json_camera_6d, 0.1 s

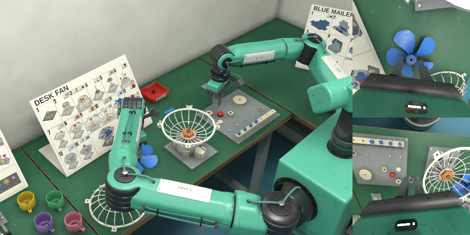R 155 -53 1616, -1 76 65, -54 54 -64, 16. L -148 124 1566, -2 75 66, 46 59 -66, 42. Base. Camera 1168, 1 -76 -65
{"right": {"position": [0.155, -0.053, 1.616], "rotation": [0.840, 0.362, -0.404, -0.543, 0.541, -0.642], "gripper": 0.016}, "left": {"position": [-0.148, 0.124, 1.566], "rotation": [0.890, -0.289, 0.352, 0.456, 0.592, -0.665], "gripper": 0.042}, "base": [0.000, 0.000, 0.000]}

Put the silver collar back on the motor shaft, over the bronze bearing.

{"right": {"position": [0.119, -0.048, 1.582], "rotation": [0.840, 0.365, -0.401, -0.542, 0.540, -0.644], "gripper": 0.000}, "left": {"position": [-0.148, 0.124, 1.566], "rotation": [0.890, -0.290, 0.351, 0.455, 0.593, -0.664], "gripper": 0.042}, "base": [0.000, 0.000, 0.000]}
